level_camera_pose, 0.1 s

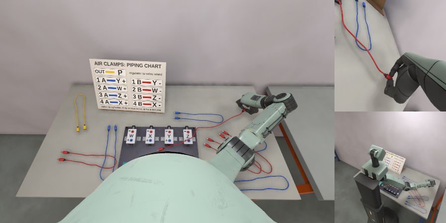R 464 737 514, 23 96 18, -63 0 78, 0, tips 23 42 128, 25 69 131, 8 52 78, -13 50 69. Base. Head 0 56. Camera 782, 0 83 56, 100 0 0
R616684378523596518437500578000t500500500i500500500m500500500r500500500 B500500500 E500500

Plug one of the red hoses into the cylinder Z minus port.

R616680379523596518437500578000t500503499i501494497m500500499r500501498
